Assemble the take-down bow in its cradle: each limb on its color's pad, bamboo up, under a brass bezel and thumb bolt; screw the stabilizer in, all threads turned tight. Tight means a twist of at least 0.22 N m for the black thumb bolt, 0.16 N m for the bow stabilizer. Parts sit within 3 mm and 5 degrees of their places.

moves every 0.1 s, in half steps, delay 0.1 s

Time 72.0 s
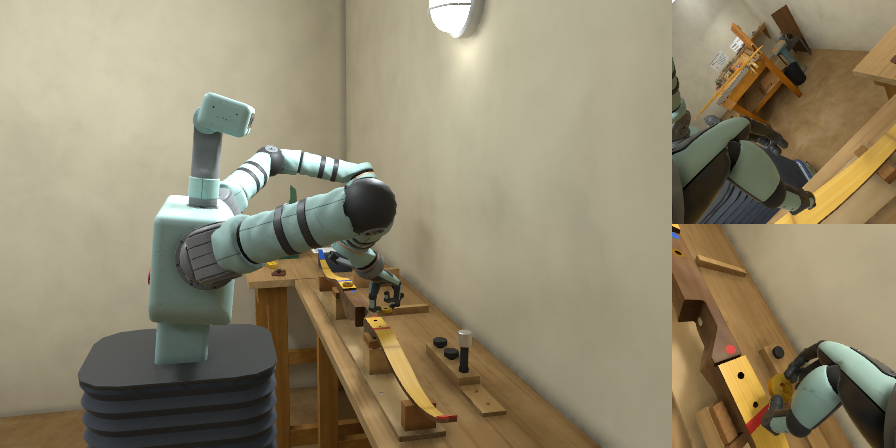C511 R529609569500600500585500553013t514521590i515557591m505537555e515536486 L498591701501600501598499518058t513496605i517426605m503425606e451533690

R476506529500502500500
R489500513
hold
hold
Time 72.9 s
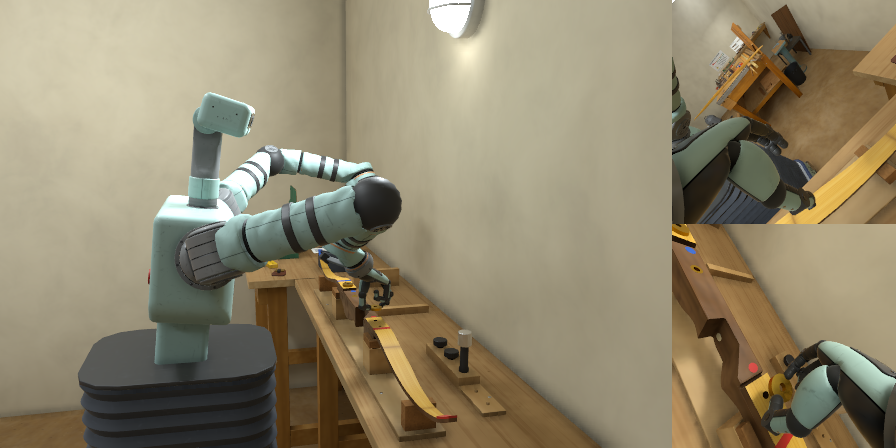C511 R525610575500600499585500552013t514521590i515557591m505537555e518536496 L498591701501600501598499518058t513496605i517426605m503425606e451533690

R499518497
R500522496503500499500
R498520495
R497514497
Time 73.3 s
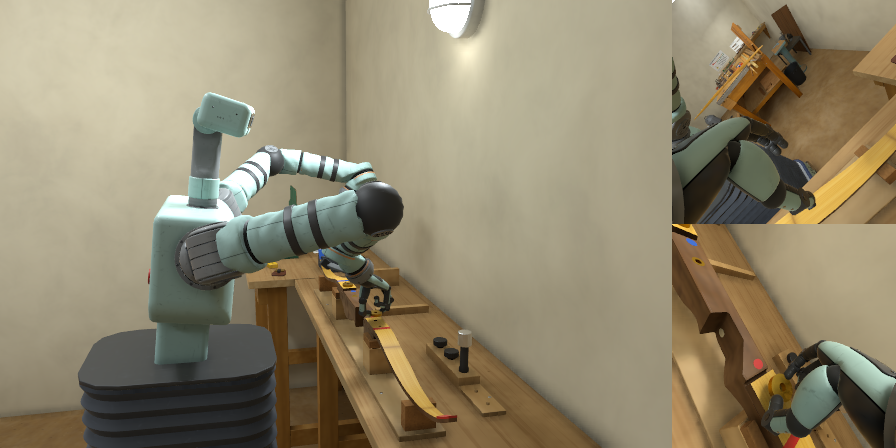C511 R525615575500600500585500552013t514521590i515557591m505537555e519539496 L498591701501600501598499518058t513496605i517426605m503425606e451533690

R498508499
R498504499
hold
hold
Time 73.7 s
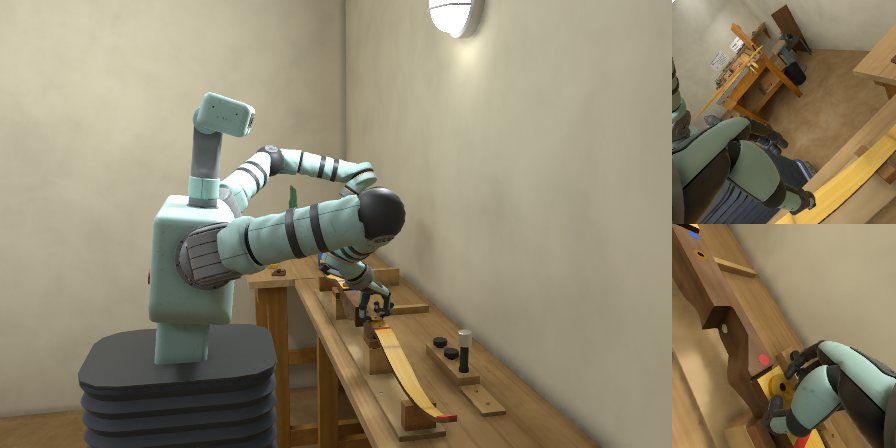C511 R525617575500600500585500552013t514521590i515557591m505537555e520541497 L498591701501600501598499518058t513496605i517426605m503425606e451533690

hold
hold
R498498495
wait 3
Rt500501500i500498500
Rt499500500i500499500
Rt500499500i500501500
Rt500498500i500502500
Rt500497500i500503500
Rt500497500i500503500
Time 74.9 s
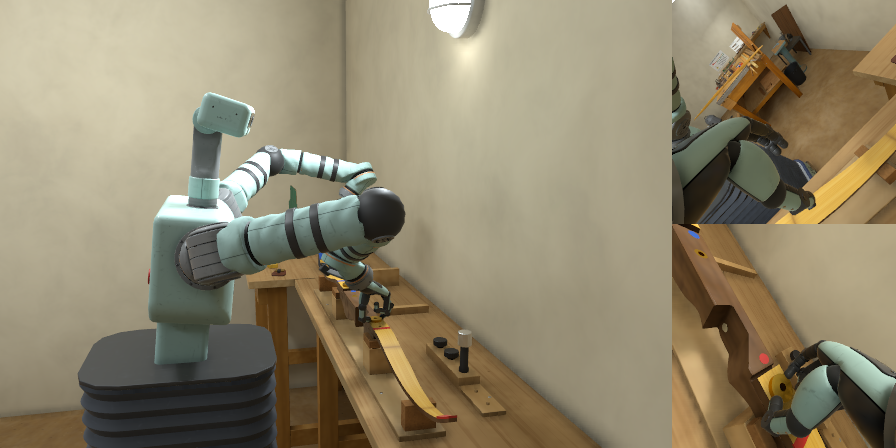C511 R525617575500600501585500552015t514520590i515559591m505537555e520541496 L498591701501600501598499518058t513496605i517426605m503425606e451533690

Rt499496500i499504500
Ri499504500
Rt500499500
Ri500502500
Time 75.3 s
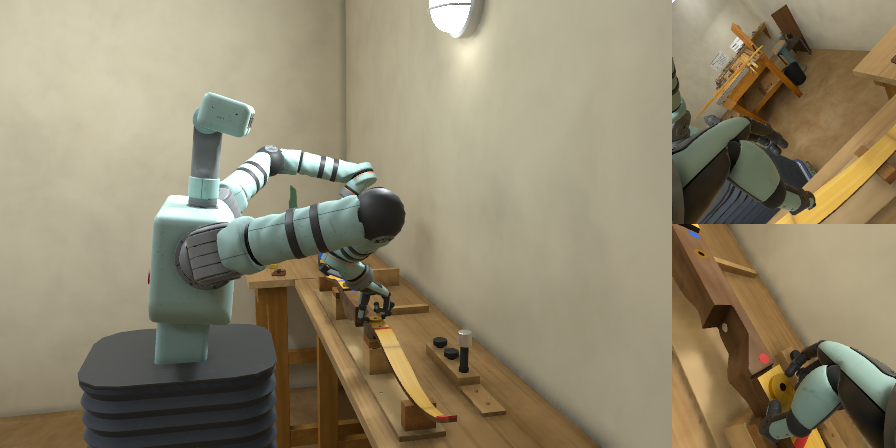C511 R525617575500600501585500552021t514516590i514563591m505537555e520541496 L498591701501600501598499518058t513496605i517426605m503425606e451533690

hold
Rm500500501
R499494497i500499500
R499488497t500499500
R505480498m500500503
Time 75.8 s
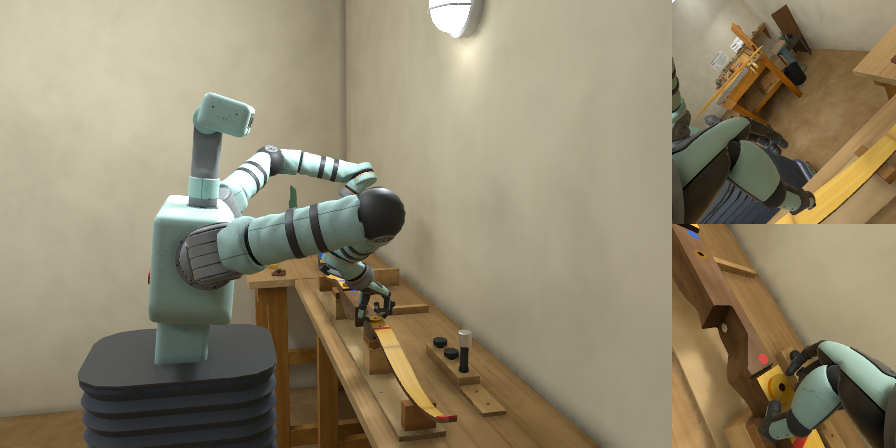C511 R525617575500600500585500552022t514516590i514564591m505537555e520541496 L498591701501600501598499518058t513496605i517426605m503425606e451533690

R517472496500504500500m500500505
R538468491500510500500m500500505
R562470490500516500500m500500504
R580482488500520500500i499500501
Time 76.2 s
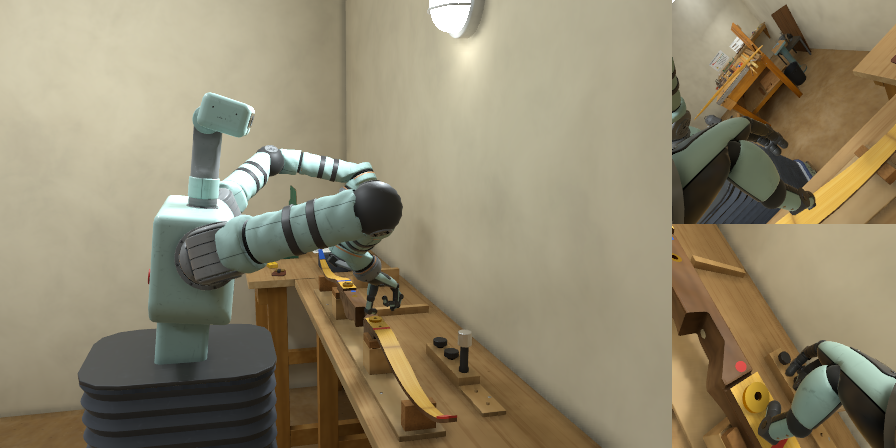C511 R533611574500600500589500546022t514515590i514563591m505537561e518538494 L498591701501600501598499518058t513496605i517426605m503425606e451533690

R591500487500522500500
R591522487501522498500
R587542487501522498500
R580552488499520497500
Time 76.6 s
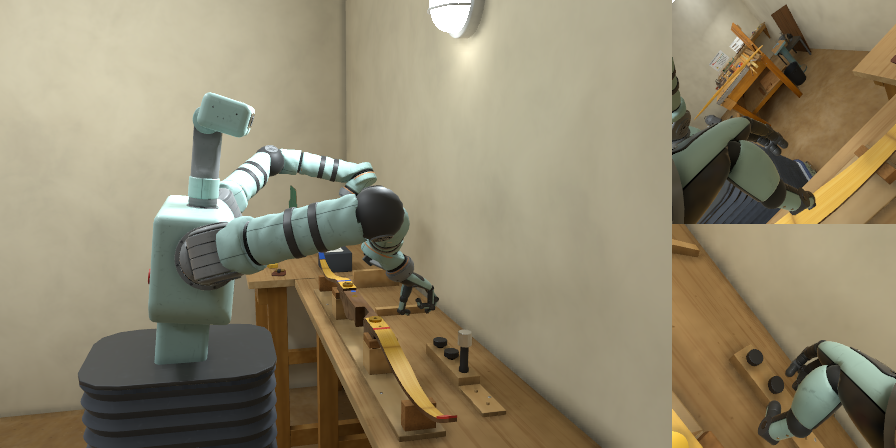C511 R551614572499600500594500533022t514515590i513563592m505537562e519540494 L498591701501600501598499518058t513496605i517426605m503425606e451533690

R571552489499516497500
R556544490501512498500
R535530492501510498500
R517516494
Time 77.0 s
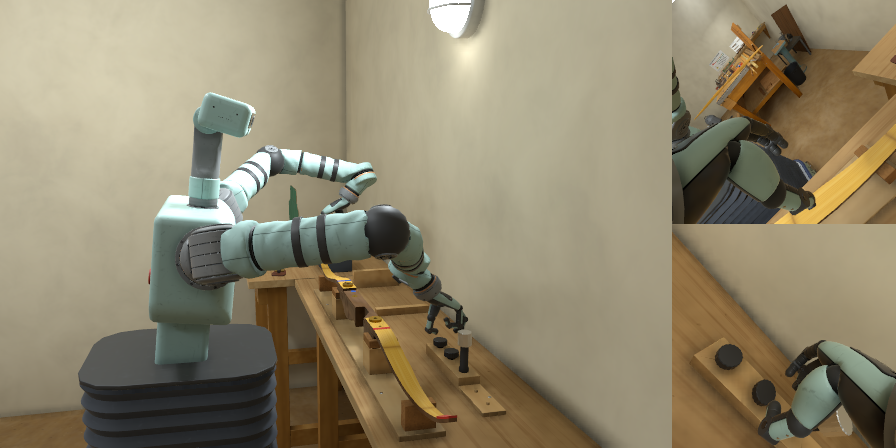C511 R565624570499600500598501522022t514515590i513563592m505537562e522549499 L498591701501600501598499518058t513496605i517426605m503425606e451533690

R506506496
hold
hold
hold
Rt500499503i500503504m500500504
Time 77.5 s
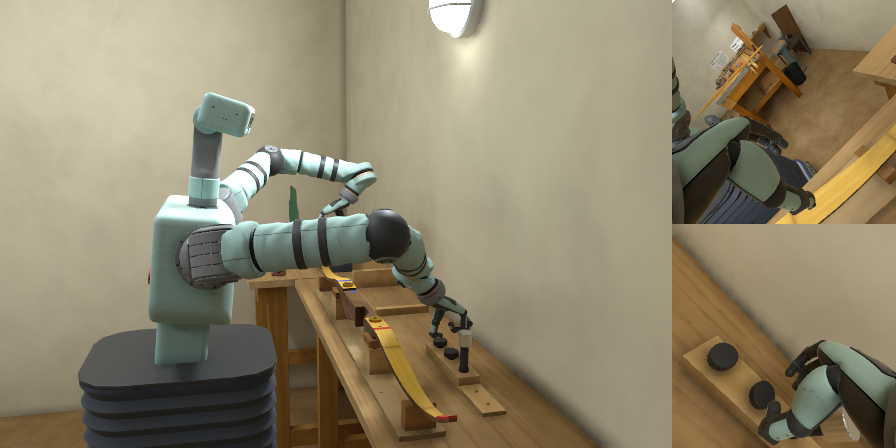C511 R567626570500600500598500520022t514515590i513563592m505537562e523551500 L498591701501600501598499518058t513496605i517426605m503425606e451533690

Rt500492510i500511511m499504519
Rt501483513i502520512m498522536
Rt500478509i503520507m498543537
Rt500483503i504512501m499544522
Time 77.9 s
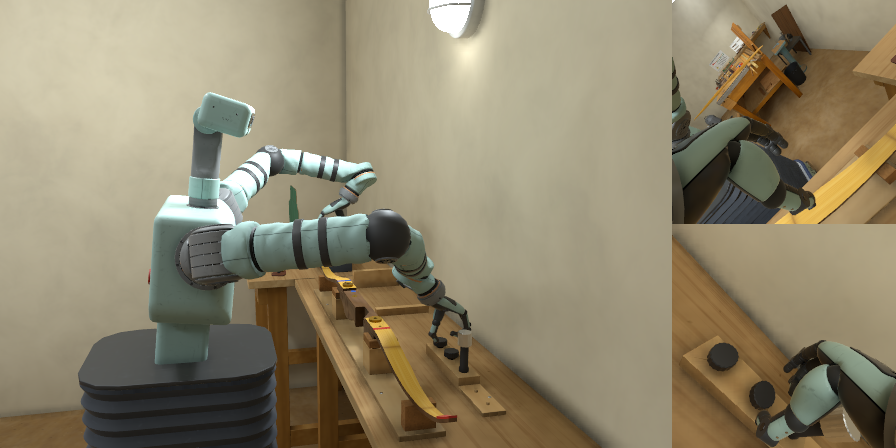C511 R567626570500600500598500520059t514499604i515585605m503557599e523551500 L498591701501600501598499518058t513496605i517426605m503425606e451533690

Rt498491500i503505500m500532507
Rm500516500
hold
hold
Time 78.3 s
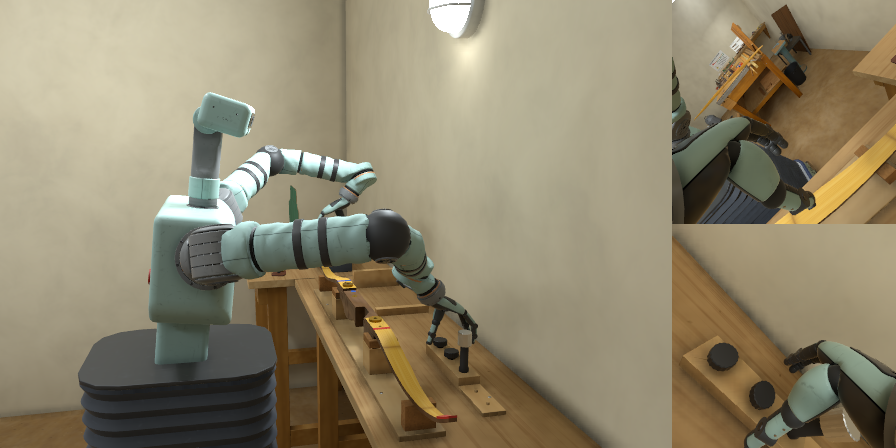C511 R567626570500600500598500520080t513490603i517589604m503588606e523551500 L498591701501600501598499518058t513496605i517426605m503425606e451533690

R500506500t500503501i500493501m500497500
R500516500t500508501i500487501m500491500
R501524498502502501500t500513501i500485501m500489500
R501526498t500513500i500488500m500489500
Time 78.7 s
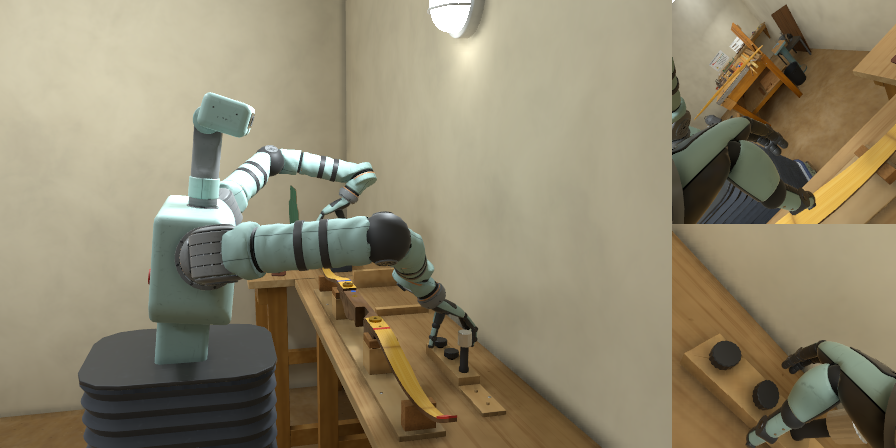C511 R567629570500600500598500520073t512495605i517579605m503583606e523553500 L498591701501600501598499518058t513496605i517426605m503425606e451533690

R500520500t500511500i500495500m500489500
R498512499t500505500i500495500m500490500
Rt500506500m500495500
Rt500504500m500499500
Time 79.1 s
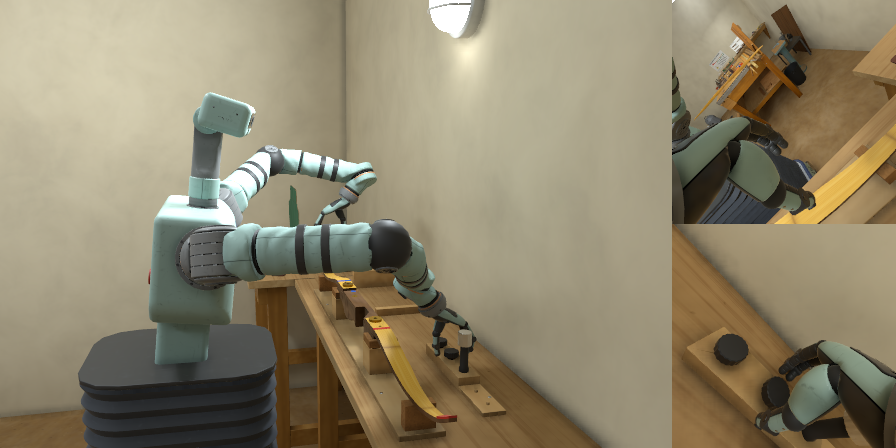C511 R568633571500600500598500520048t513508605i517569605m503570606e523556501 L498591701501600501598499518058t513496605i517426605m503425606e451533690

R499498497t501517498i500490499m500496499
R499498497t500502500i500498500m500498500
Rt500499500i500499500m500498500
Rt500501500i500496500m500495500
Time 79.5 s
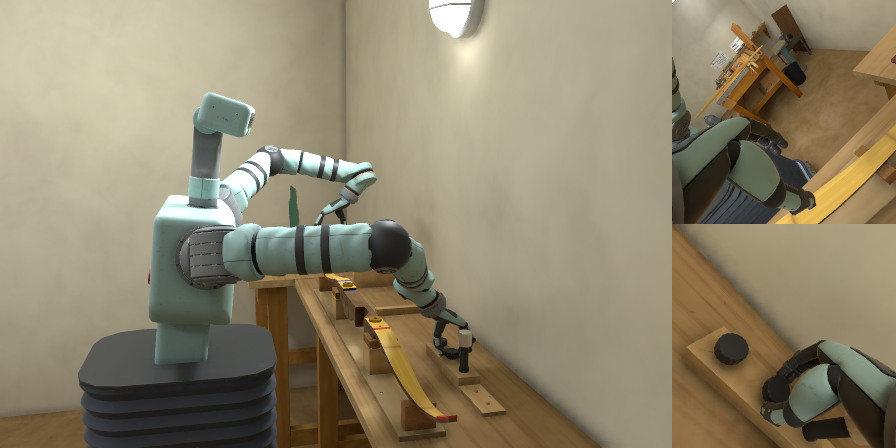C511 R568633571500600501598500520037t513516604i517564605m503567605e523556501 L498591701501600501598499518058t513496605i517426605m503425606e451533690

Ri500495500
Rt500504500i500495500m500495500
Rt500504500i500495500m500495500
Rt500499500i501500500m500495500
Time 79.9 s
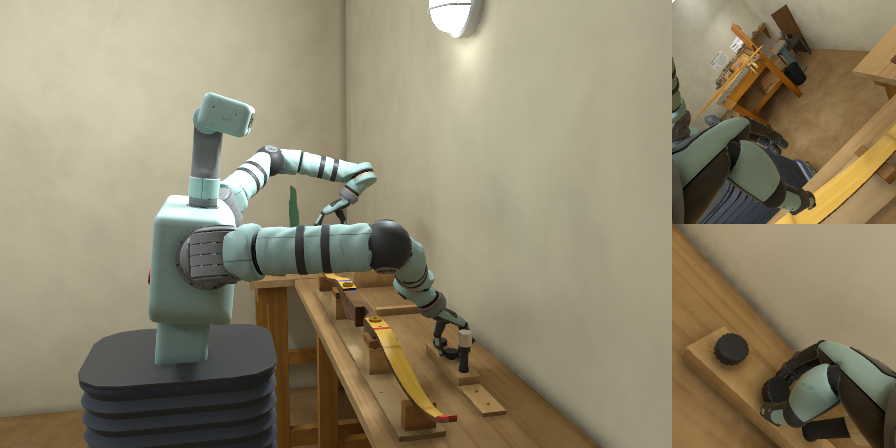C511 R568633571500600501598500520030t513518604i517560605m503561605e523556501 L498591701501600501598499518058t513496605i517426605m503425606e451533690

Ri500501500m500495500
Rt500501500i500498500m501500500
Rt501510498i500493498m500499499
Rt501517496i500489497m500497498
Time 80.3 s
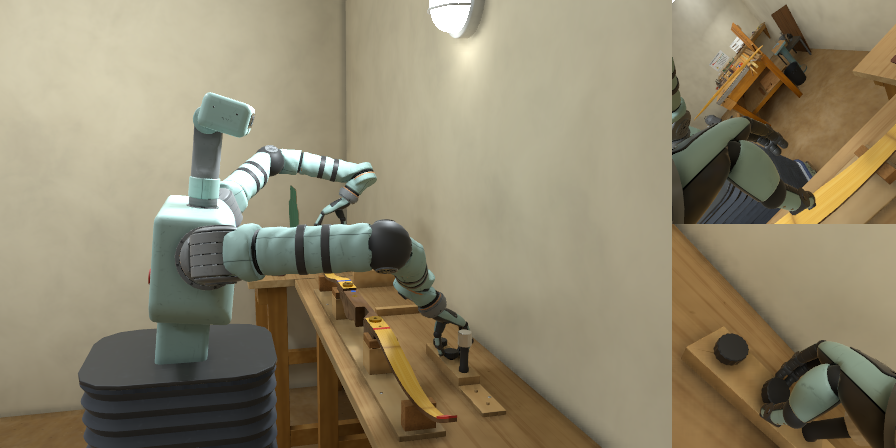C511 R568633571500600501598500520030t513517604i518559606m504559606e523556501 L498591701501600501598499518058t513496605i517426605m503425606e451533690

Rt501515497m500496499
Ri499491498m500496499
hold
hold
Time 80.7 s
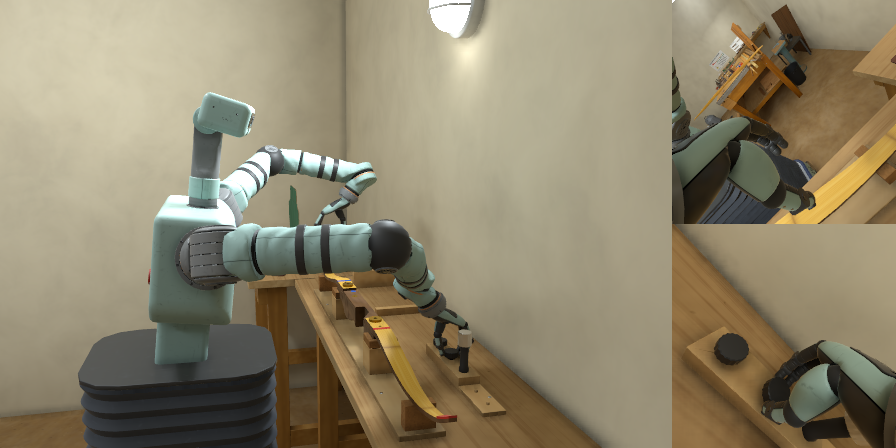C511 R568633571500600501598500520027t513519604i518558605m503559605e523556501 L498591701501600501598499518058t513496605i517426605m503425606e451533690

R497492497
R497486497
R499478497
R499470497
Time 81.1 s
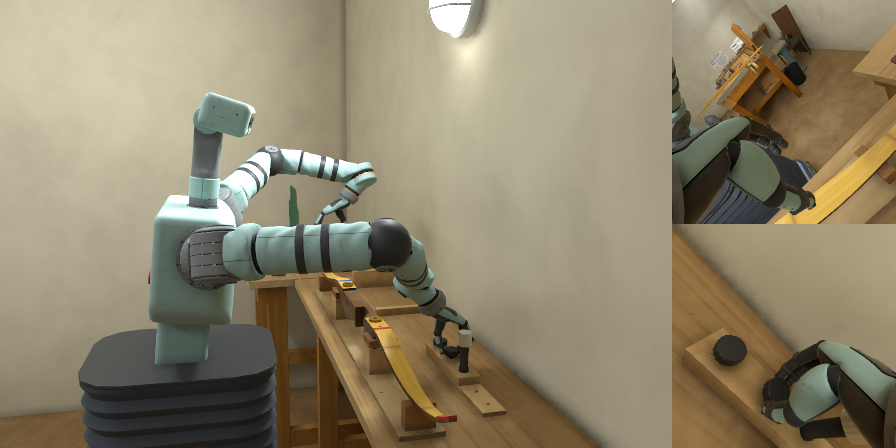C511 R568632570500600501598500520027t513519604i518558605m503559605e523555501 L498591701501600501598499518058t513496605i517426605m503425606e451533690

R496458499
R492446499500498500500
R485440500500492500500
R475436503500484500500
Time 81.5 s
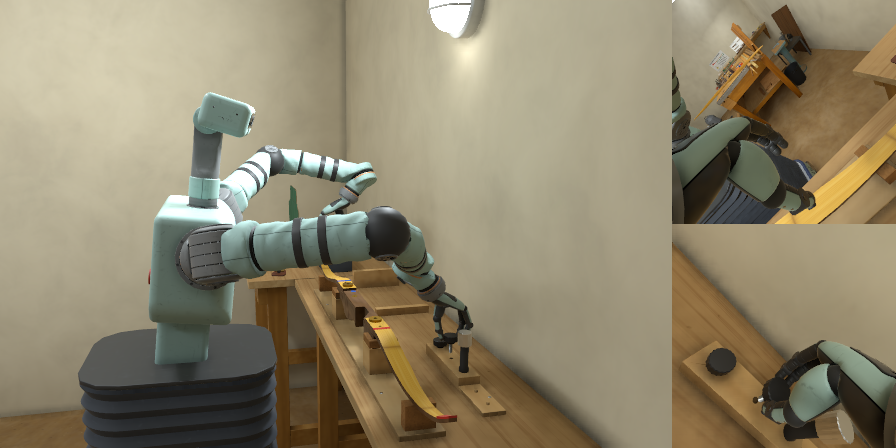C511 R567622571500600501598500521027t513519604i518558605m503559605e523550500 L498591701501600501598499518058t513496605i517426605m503425606e451533690

R460438508500476500500t501515496i500489497m500495498
R449440510500470500500t502517495i500488497m500494498
R444442510500468500500t502519495i499487497
R442444511500466500500m501494498
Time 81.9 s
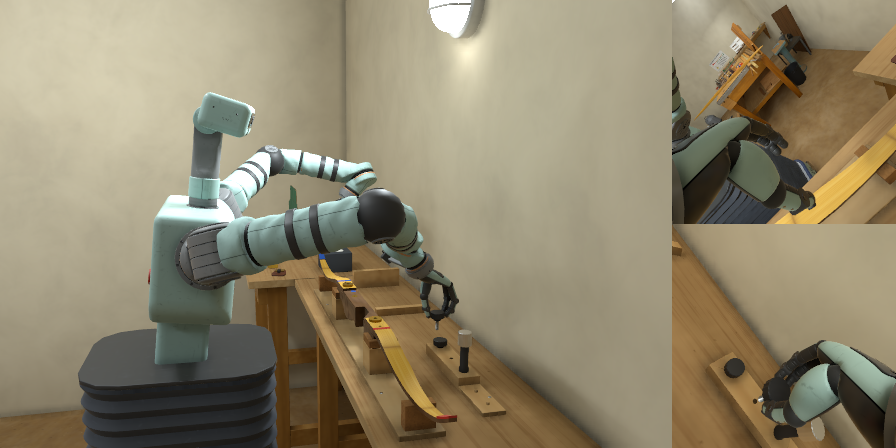C511 R556608573501600501591499542026t513519604i518558605m503559605e519540493 L498591701501600500598499518058t513496605i517426605m503425606e451533690

R438452510499464502500i499487496
R437462507499464502500
R436476505499464502500
R435488502499464502500
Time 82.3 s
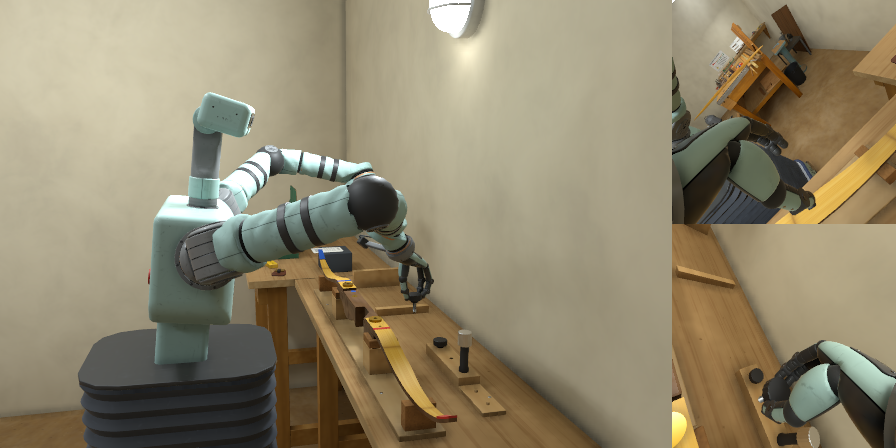C511 R545600575501600500578499562026t513519604i518558605m504559605e516535490 L498591701501600500598499518058t513496605i517426605m503425606e451533690

R435494500502464501500
R436500498502466501500
R441502496499468502500
R449502497499472502500
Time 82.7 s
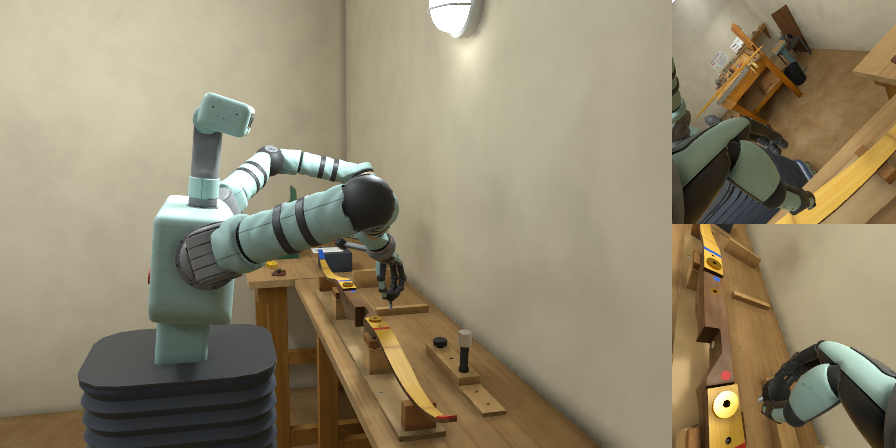C511 R531600576501600501560499580026t513519604i518558605m504559605e515535485 L498591701501600501598499518058t513496605i517426605m503425606e451533690

R462500498499480502500
R475500499499488502500
R487498499502494501500
hold
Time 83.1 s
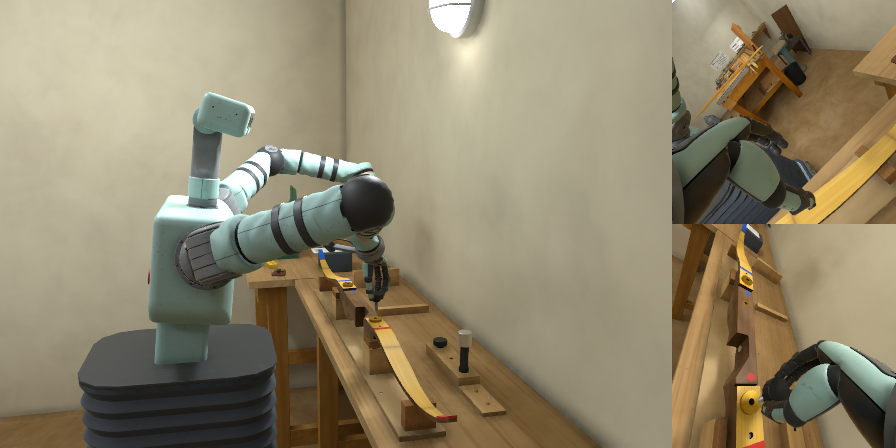C511 R524600576500600500548499588026t513519604i518558605m504559605e514535484 L498591701501600501598499518058t513496605i517426605m503425606e451533690

hold
hold
Re493472512
Re485446522
Re481440531
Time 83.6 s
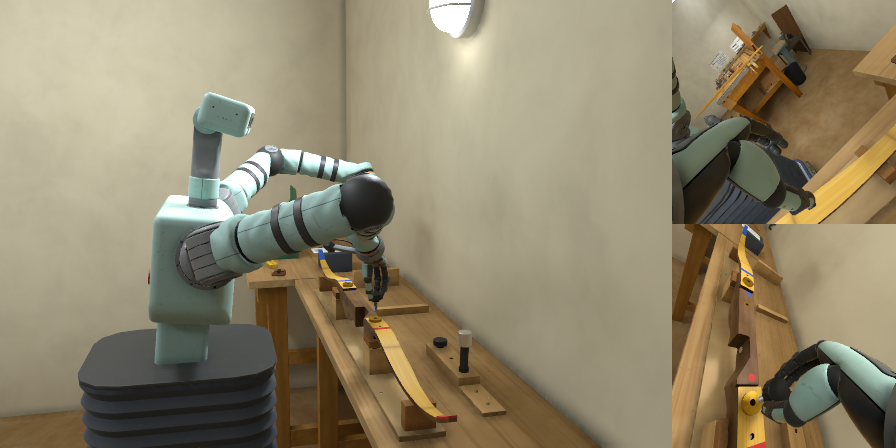C511 R524600576500600501548499588026t513519604i518558605m504559605e513532484 L498591701501600501598499518058t513496605i517426605m503425606e451533690

Re480442535
Re477442536
Re481456531
hold
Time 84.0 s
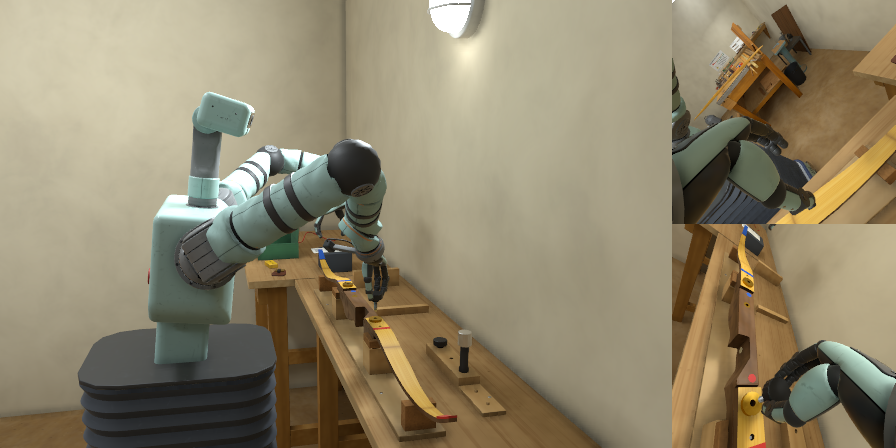C511 R524600576500600501548499588026t513519604i518558605m504559605e509519491 L498591701501600501598499518058t513496605i517426605m503425606e451533690

hold
hold
R497500497
R497504497
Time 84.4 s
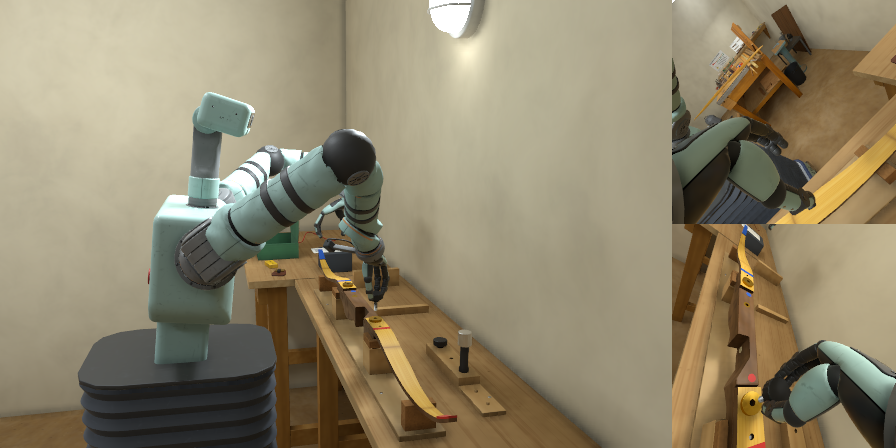C511 R524600576500600501548499588026t513519604i518558605m504559605e507517492 L498591701501600501598499518058t513496605i517426605m503425606e451533690

R497506497498500499500
R497506497
R495508496
R495508496
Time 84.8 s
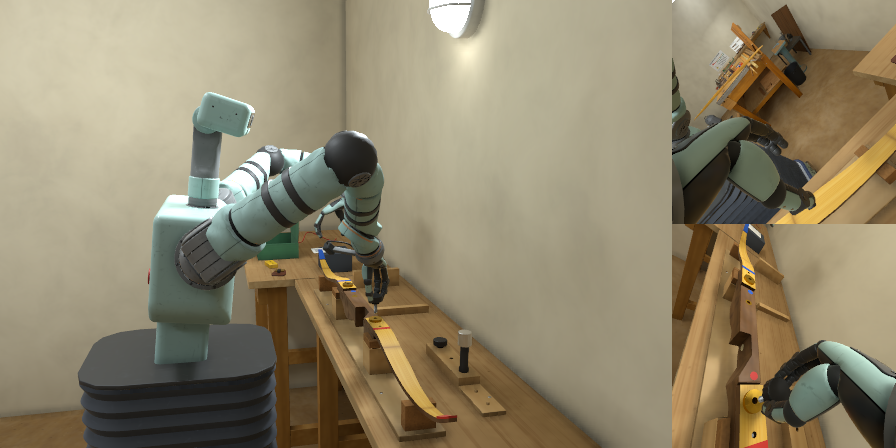C511 R524602575500600500548500588026t513519604i518558605m504559605e508517493 L498591701501600501598499518058t513496605i517426605m503425606e451533690

R497506497500498500500
R498506499
R500504500
R501504498
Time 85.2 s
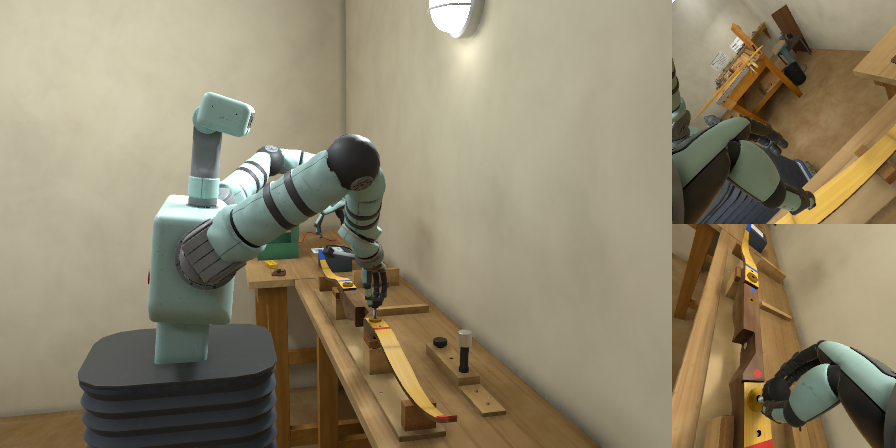C511 R524604575500600500547500588026t513519604i518558605m504559605e509519493 L498591701501600501598499518058t513496605i517426605m503425606e451533690

R501504498
R498504499
R498504499
R499504497
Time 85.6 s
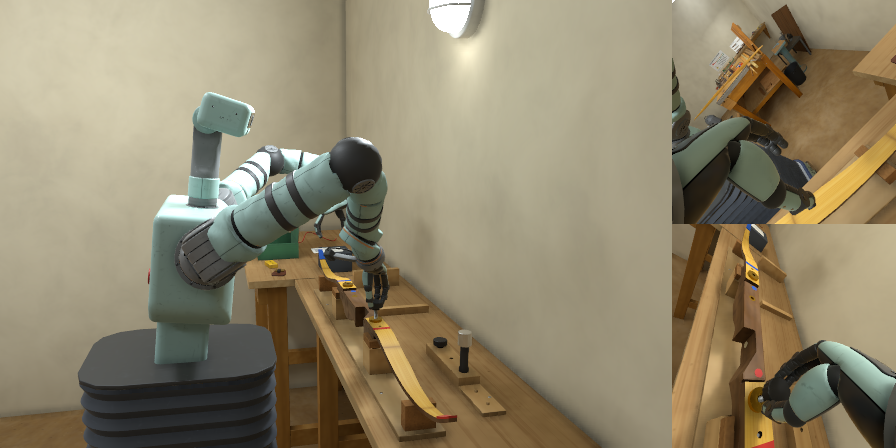C511 R524606576500600500547500588026t513519604i518558605m504559605e510520494 L498591701501600501598499518058t513496605i517426605m503425606e451533690

R497506497
R497508497
R499508497
R499508497
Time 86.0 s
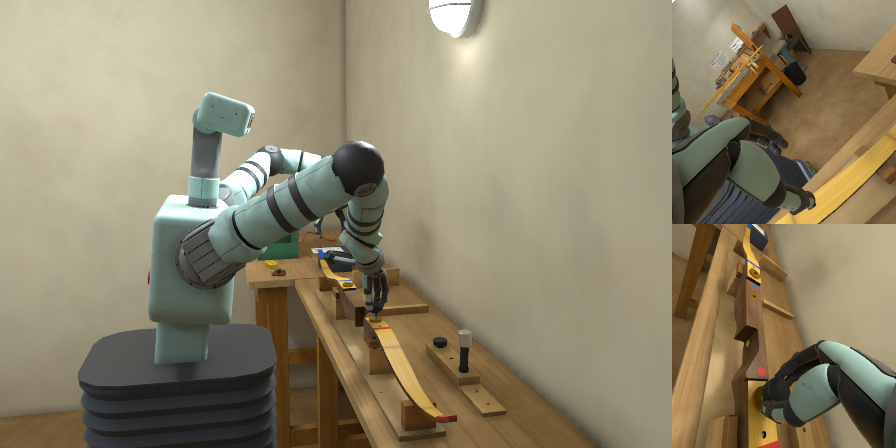C511 R524607576500600500547500588026t513519604i518558605m504559605e511522494 L498591701501600501598499518058t513496605i517426605m503425606e451533690

R497506497
R497504497
R499502497
hold
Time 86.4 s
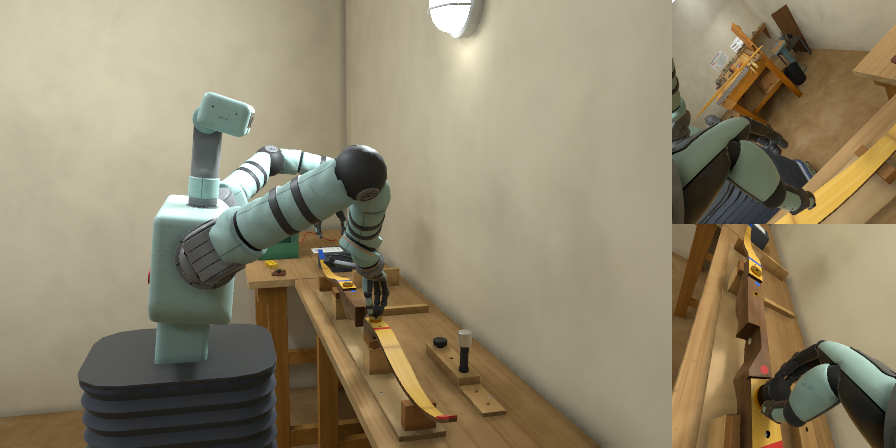C511 R524610576500600500547500588026t513519604i518558605m504559605e512524494 L498591701501600501598499518058t513496605i517426605m503425606e451533690

hold
hold
R499498497500524500500
R499498497500550500500
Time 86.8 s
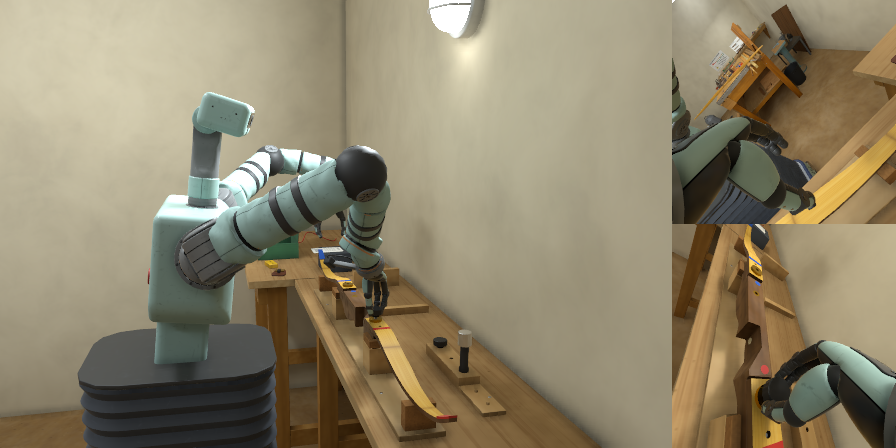C511 R524610576500600499554501584026t513519604i518558605m504559605e513524494 L498591701501600501598499518058t513496605i517426605m503425606e451533690

R499498497500578500500
R501498498501598498500e509494575
R501498498501608498500
R501498498499610497500
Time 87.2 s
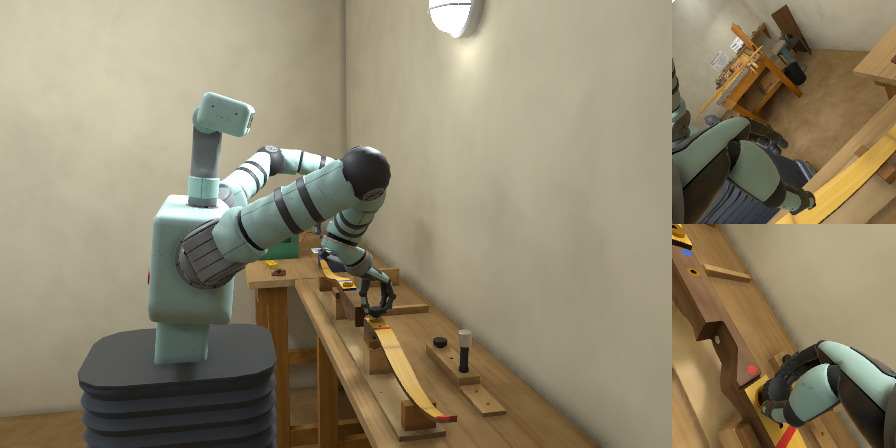C511 R525610576499600500595500531026t513519604i518558605m504559605e514524507 L498591701501600501598499518058t513496605i517426605m503425606e451533690

R500498496499610497500
R500498496499610497500t503520495
R500498496498608499500
R498498495500608500500
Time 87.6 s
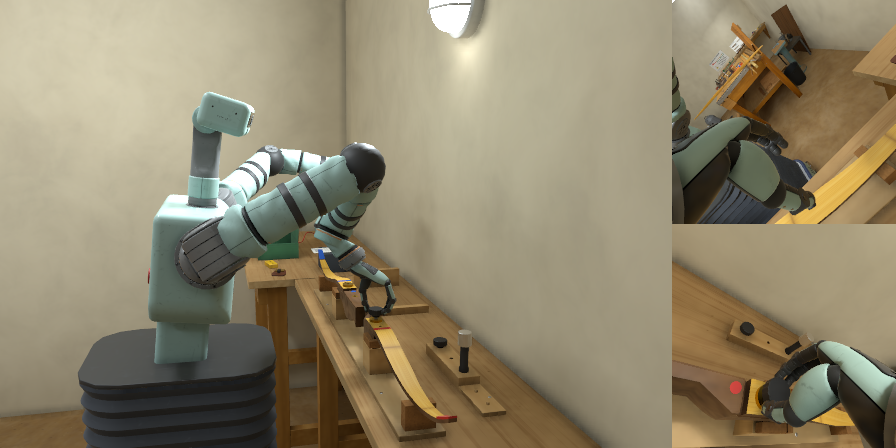C511 R525610576500600500592500460026t513519604i518558605m504559605e514524522 L498591701501600501598499518058t513496605i517426605m503425606e451533690

R498498495500610500500
R498498495498608499500
R498498495499608497500
R496498494501608498500
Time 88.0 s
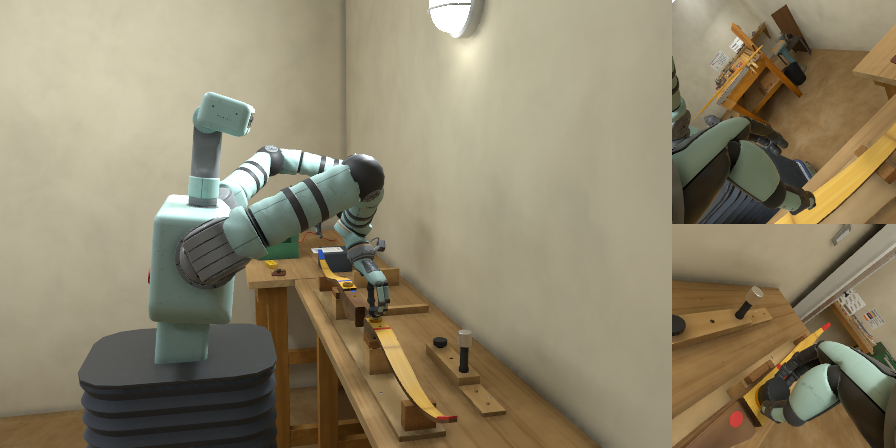C511 R525610575500600500532500405026t513519604i518558605m504559605e514529533 L498591701501600501598499518058t513496605i517426605m503425606e451533690

R496498494500606500500
R496498494500606500500
R495498496501606498500e528560468
R495498496501608498500
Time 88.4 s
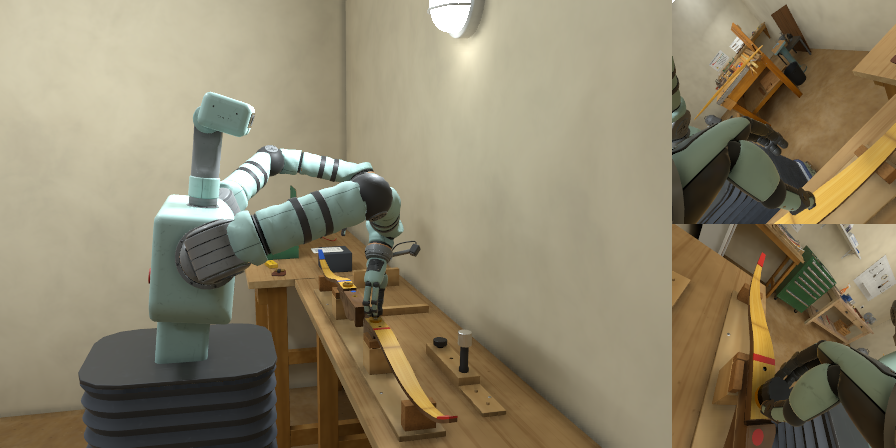C511 R525610575500600500443500418026t514519605i518558605m504559605e519542529 L498591701501600501598499518058t513496605i517426605m503425606e451533690

R495498496500608500500
R495498496500608500500
R494498498500608500500
R494498498500608500500
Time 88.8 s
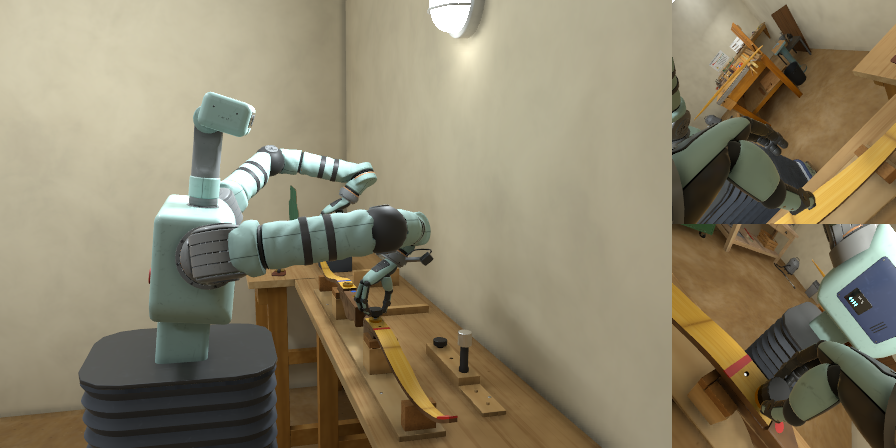C511 R524610575500600499401500486026t514519605i518558605m504558605e524555513 L498591701501600501598499518058t513496605i517426605m503425606e451533691

R494500498503608499500
R494500498503608499500
R496498500503608499500
R496498500503606499500
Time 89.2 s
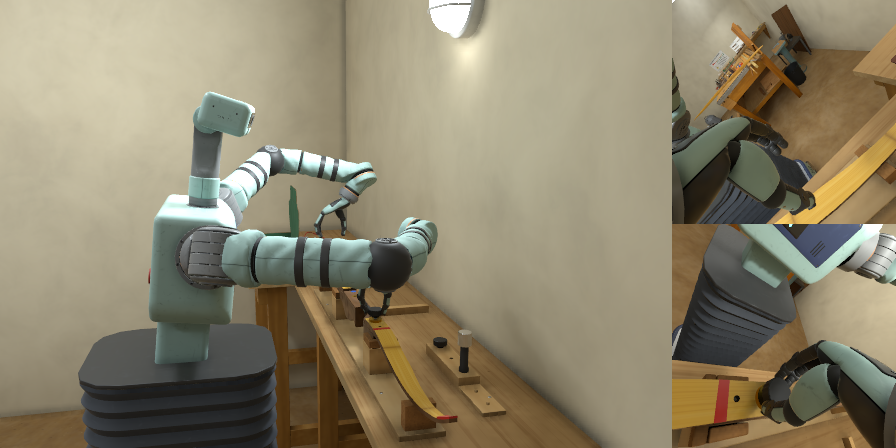C511 R524610575500600499422501563026t513519605i518557605m504558605e522565493 L498591701501600500598499518058t513496605i517426605m503425606e451533691

R496500500503598499500
R497500501503586499500
R497498501503568499500
R498498499503550499500
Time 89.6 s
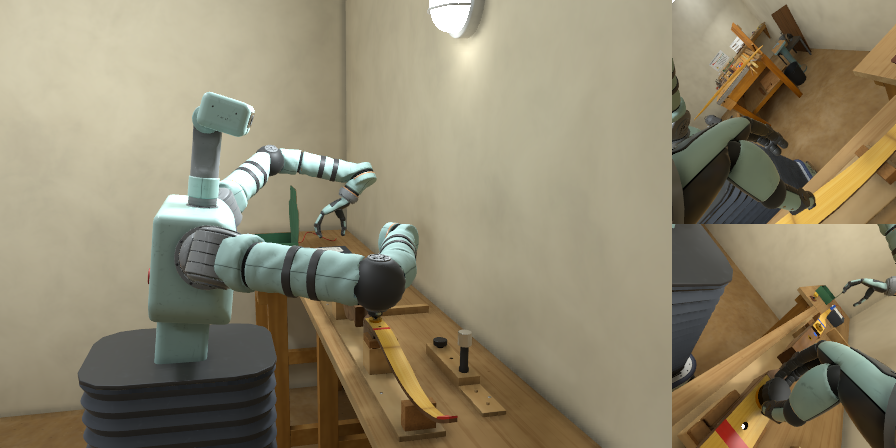C511 R524610575500600499472501596026t513519605i518557605m504559605e519567483 L498591701501600501598499518058t513496605i517426605m503425606e451533690

R498498499503526499500
hold
hold
Rt502515496i500491498m500496499
R498498499500498500500t501505499i500497500m500499500
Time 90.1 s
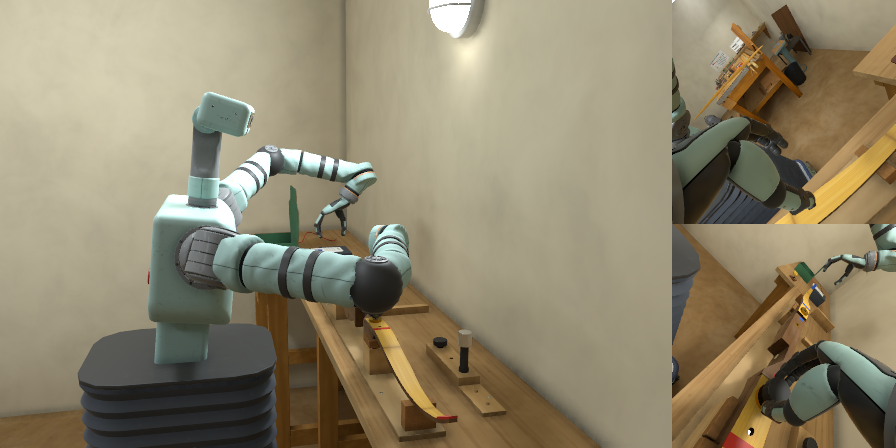C511 R524610575500600500489500599026t513519605i518558605m504559605e518567480 L498591701501600501598499518058t513496605i517426605m503425606e451533690

R496498499500492500500t500499500i500501500m500501500
R496498499500482500500t500499500m500501500
R498498499500462500500t500499500i500502500m500502500
R499498497500442500500t500498500i500502500m500503500
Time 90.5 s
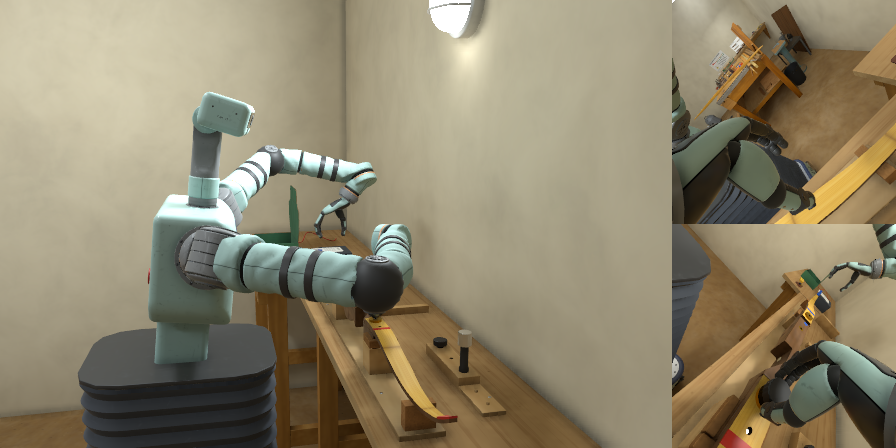C511 R524610575500600499478500598030t513517605i518559605m504560605e518567481 L498591701501600501598499518058t513496605i517426605m503425606e451533690

R500498496500416500500t499495500i500505500m500505500
R499498497500396500500t499495500i500505500
R500496500500388500500t500497500
R501496498500388500500
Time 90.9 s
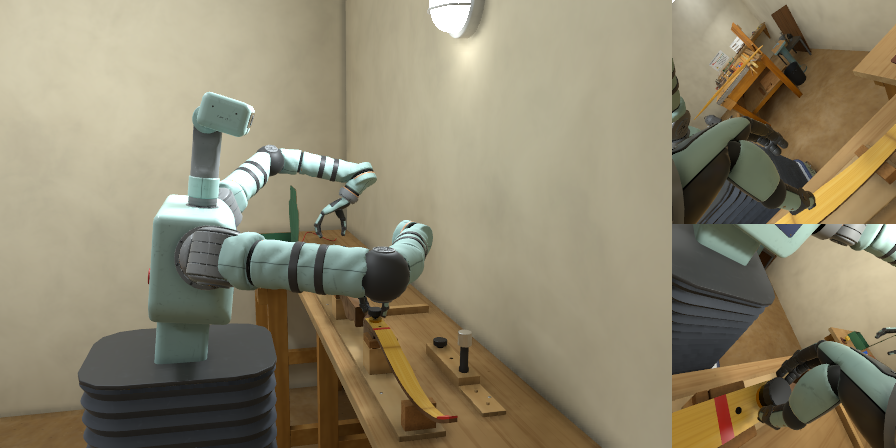C511 R524610575500600500422500563039t513512605i518564605m504565605e522566491 L498591701501600501598499518058t513496605i517426605m503425606e451533690

R499496497500388500500t500501500m500501500
R497496497498388499500i500501500
R499496497498386499500
R499496497498388499500
